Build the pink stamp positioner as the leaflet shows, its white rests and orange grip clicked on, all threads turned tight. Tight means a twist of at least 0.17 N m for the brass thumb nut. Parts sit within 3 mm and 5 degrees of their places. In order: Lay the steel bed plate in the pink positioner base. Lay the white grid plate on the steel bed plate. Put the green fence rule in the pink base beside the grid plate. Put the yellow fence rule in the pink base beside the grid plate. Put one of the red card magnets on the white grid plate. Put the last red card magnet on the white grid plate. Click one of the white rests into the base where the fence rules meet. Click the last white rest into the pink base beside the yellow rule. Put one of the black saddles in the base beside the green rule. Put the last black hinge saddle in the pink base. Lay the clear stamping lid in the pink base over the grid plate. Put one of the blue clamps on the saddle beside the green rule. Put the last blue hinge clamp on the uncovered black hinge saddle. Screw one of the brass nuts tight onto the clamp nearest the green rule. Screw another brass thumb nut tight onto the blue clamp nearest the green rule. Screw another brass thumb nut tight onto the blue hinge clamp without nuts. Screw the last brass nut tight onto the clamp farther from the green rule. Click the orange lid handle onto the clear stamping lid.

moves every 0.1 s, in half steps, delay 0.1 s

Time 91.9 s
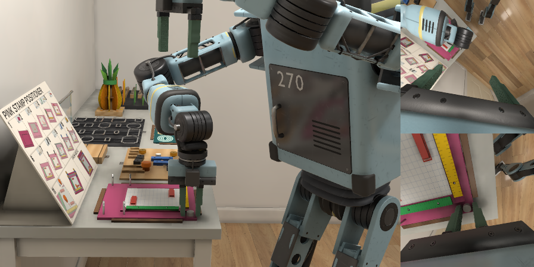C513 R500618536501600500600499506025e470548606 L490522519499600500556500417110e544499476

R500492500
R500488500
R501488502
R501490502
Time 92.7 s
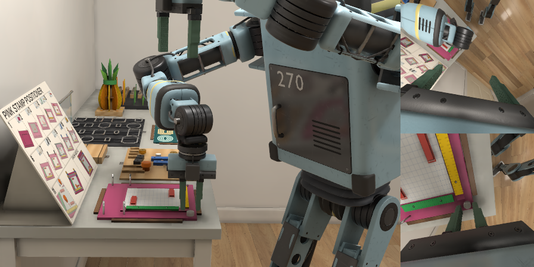C513 R500615536501600500600499506025e469547606 L490522519499600500556500417110e544499476

hold
hold
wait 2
R501502502
R501504502
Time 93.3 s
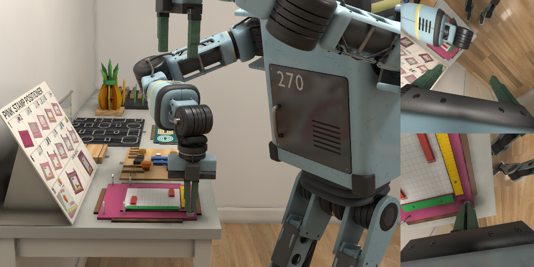C513 R500615536501600500600499506004e469547606 L490522519499600500556500417110e544499476

R500510500
R500516500
R500518500
R500522500
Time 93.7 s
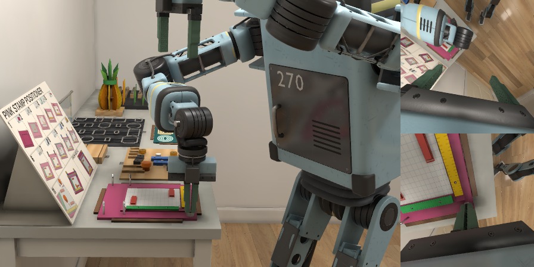C513 R500616536501600500600499506004e469547606 L490522519499600500556500417110e544499476

R500526500
R500530500
hold
hold
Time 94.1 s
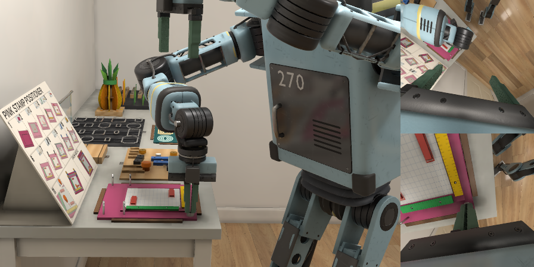C513 R500616536500600500600500506004e470548606 L490522520500600500556500417110e544499476

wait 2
R500524500
R501516502
R499502503
R497488508
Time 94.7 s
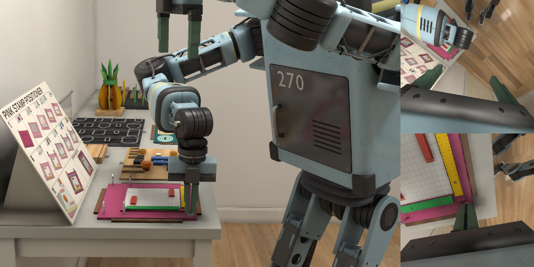C513 R500616536500600500600500506004e469548606 L490523519500600500556500417110e544499476

R495472525e488476524
R489464544
R483474567
R478486585
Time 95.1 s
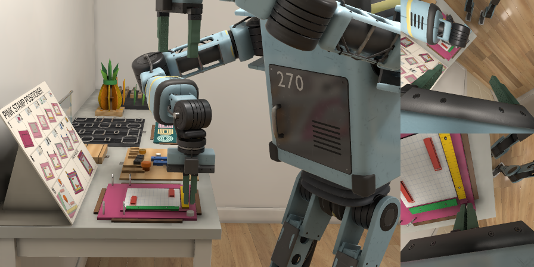C513 R498611541500600500600500507004e467544611 L490522519499600500556500417110e544499476

R476492598
R474496603500500500524
R473498606
R475500605
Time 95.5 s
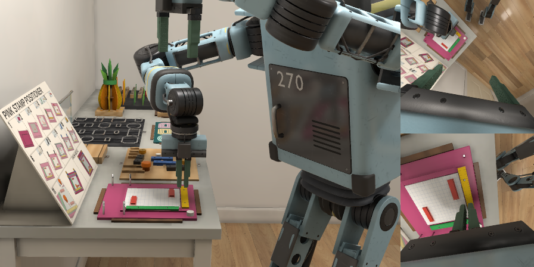C513 R493609562500600499600500506013e466540633 L489522519499600500556500417110e544499476

R474500603
R472500604e536460607
R475500605
R475502605
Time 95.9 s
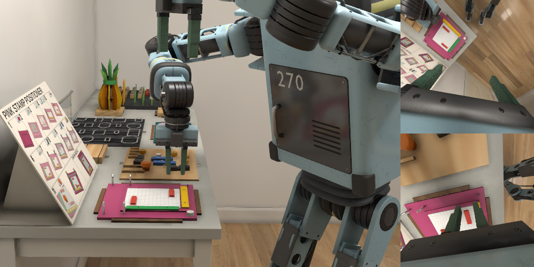C513 R487609585500600499600500507028e473533658 L489522519499600500556500417110e544499476

R473502606
R472502604
R475502605
R475504605
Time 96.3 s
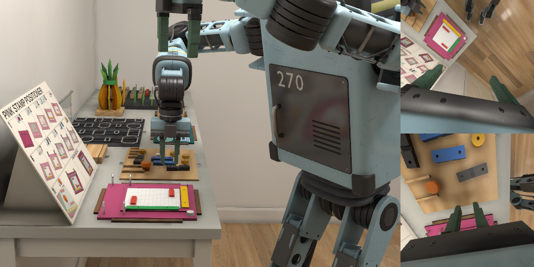C513 R481609608500600499600500507028e487524679 L490522519499600500556500417110e544499476

R472504604
R474504603
R472504604
R473506601e556474530
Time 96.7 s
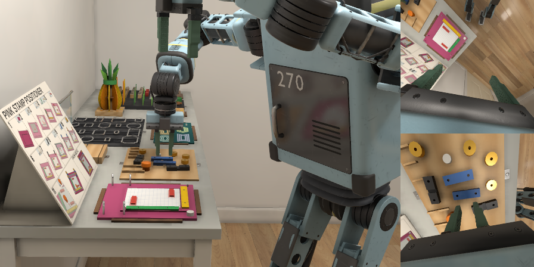C513 R475610630500600500600500507028e502516692 L490522519499600500556500417110e544499476

R475510589e545486522
R480512571
R487514549
R492512529
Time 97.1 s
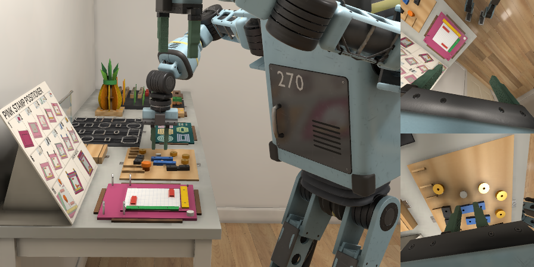C513 R470611650500600499600500507028e512511697 L490522519500600500556500417110e544499476

R496508511
R499506503
hold
hold
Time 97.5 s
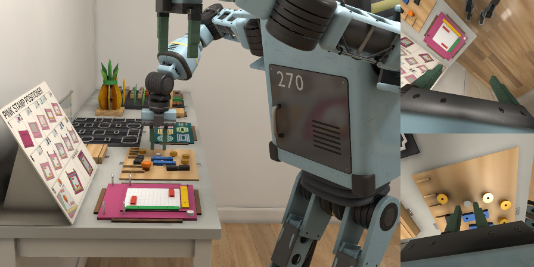C513 R469613654500600500600500507028e512511697 L490522519499600500556500417110e544499476

hold
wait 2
R500506500
R500512500
R500518500
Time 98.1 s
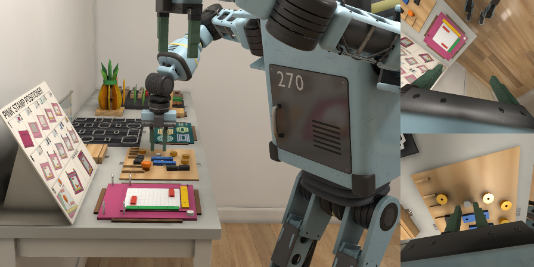C513 R469614653500600500600500507028e512511697 L490522519500600500556500417110e544499476

R501522502
R501518502
R500510500499500498500
R500504500
